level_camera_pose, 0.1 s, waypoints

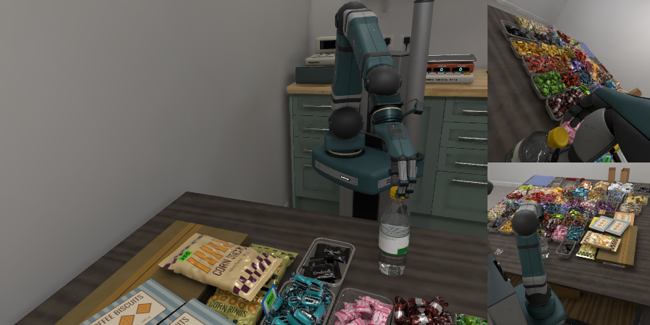R 314 376 736, 0 100 0, -5 0 -100, 49, tips 15 15 125, 21 79 125, 4 78 125. Camera 601, -3 37 93, 100 8 0
R578594434500600500495500400049t500500500i500500500m500500500

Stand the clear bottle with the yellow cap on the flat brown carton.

R579597434500600500495500400043t500502500i500498500m500498500
